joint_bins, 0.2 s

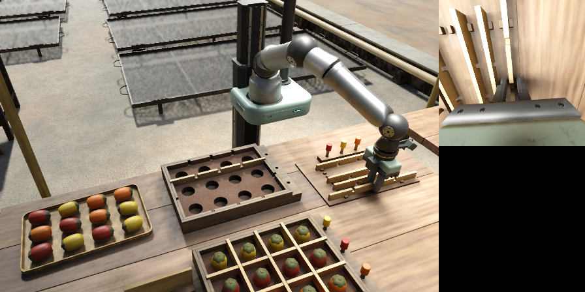R joints 13 58 37 69 -34 65 -63, 688 66 25, 0 0 -100, 100 -4 0, 21. Torso joints 467. Base. Camera 1297 -694 802, -76 28 -59, 36 93 -1

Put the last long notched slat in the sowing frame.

128 128 128 128 128 128 128 1 128 128 128 128
